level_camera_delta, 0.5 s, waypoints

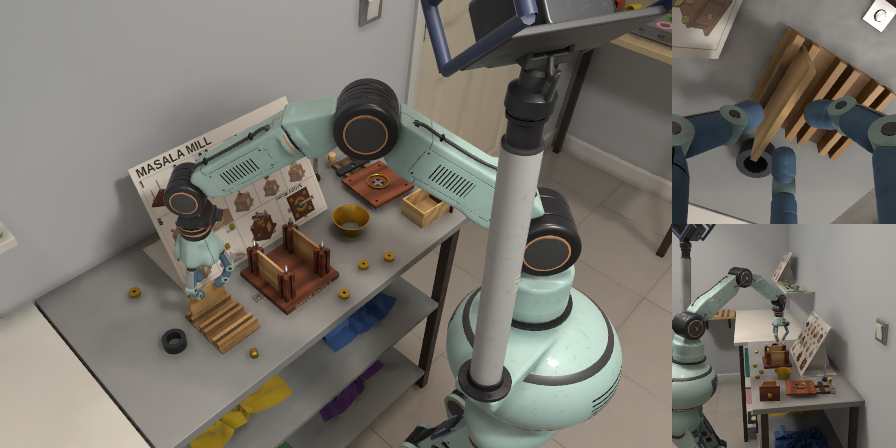R -251 957 836, 0 100 0, 70 1 -72, 32, tips 0 -24 146, 21 12 146, -21 12 146. Base. Camera 1049, 1 68 73, 100 -2 0

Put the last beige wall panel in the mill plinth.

R500516500500500500495t500505501i496497500m504498500
